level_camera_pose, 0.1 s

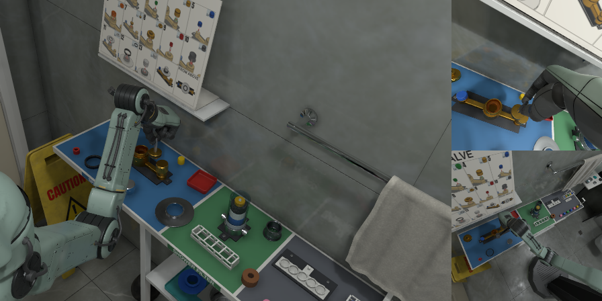R -112 838 1021, -12 99 12, 73 0 69, 0, tips 19 44 149, 22 67 150, 8 54 76, -14 51 67. Camera 988, 8 64 76, 99 -12 0
R472709505488599512573500569000t500500500i500500500m500500500r500500500

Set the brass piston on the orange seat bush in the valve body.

R463710513488599512573500568000t501515495i502484494m500499501r500499501
